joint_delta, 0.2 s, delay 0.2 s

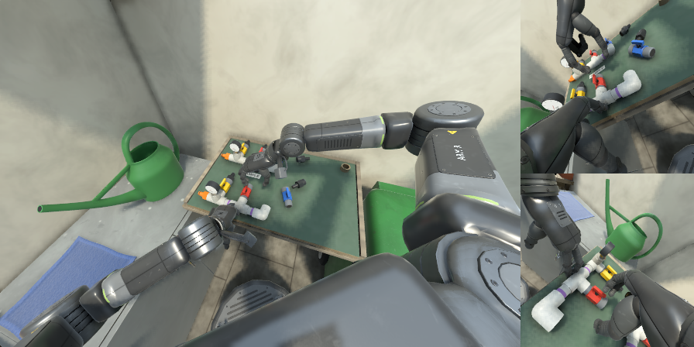R joints 90 55 -107 113 82 -38 1, 427 -145 104, 1 -1 -100, 52 85 0, 50, tips 15 14 124, 24 79 126, 7 80 126, -10 40 66, -22 39 60. L joints 36 22 -71 125 13 -88 52, 320 -21 39, 0 0 -100, -88 48 0, 96, tips 15 12 123, 24 -105 125, 6 -106 125, -10 -40 66, -21 -39 60. Torso joints 371. Base. Head -20 49. Camera 66 -28 599, 61 -23 -76, -35 -94 0

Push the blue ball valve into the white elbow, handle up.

R489630518471762437075501t500500500i500500500m500500500r500500500l500500500 L501499501502501497500500t500500500i500499500m500500500r500500500l500500500 T498 B500500500
